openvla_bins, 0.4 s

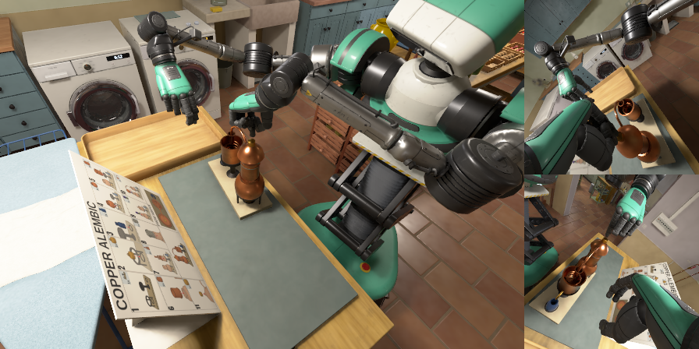R -207 -165 745, -3 69 73, 52 63 -57, 40, tips 15 20 124, 24 74 126, 7 74 125, -10 40 66, -22 39 60. L -23 -101 655, -8 70 71, 66 58 -49, 0, tips 23 -46 82, 17 -49 125, 6 -43 75, -10 -40 66, -22 -39 60. Camera 694, 5 -68 -73

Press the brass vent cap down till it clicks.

128 128 128 128 128 128 107 128 128 128 128 128 128 128 128 128 128 128 128 128 128 128 125 130 128 132 132 125 1 128 128 127 128 128 128 128 128 128 128 128 128 128 128 128
